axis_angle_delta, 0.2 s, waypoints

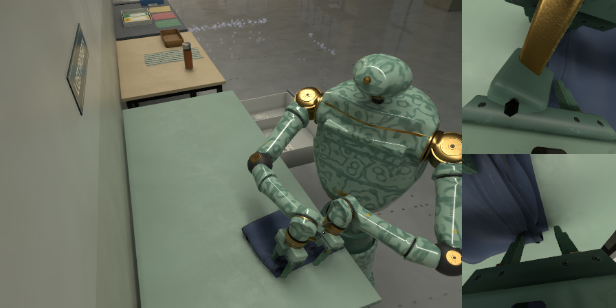R 544 -34 853, 30 -17 -94, 46 89 -1, 60. L 436 19 851, 43 -24 -87, -46 -89 2, 66. Base. Camera 1058 247 1791, -57 -53 -63, -66 75 -3

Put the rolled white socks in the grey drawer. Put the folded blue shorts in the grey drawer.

right position: 0.0 -0.1 1.7; rotation: -0.13 -0.99 -0.07 0.1
left position: -0.1 -0.2 1.7; rotation: -0.15 -0.98 -0.10 0.1
base: 0.0 0.0 0.0
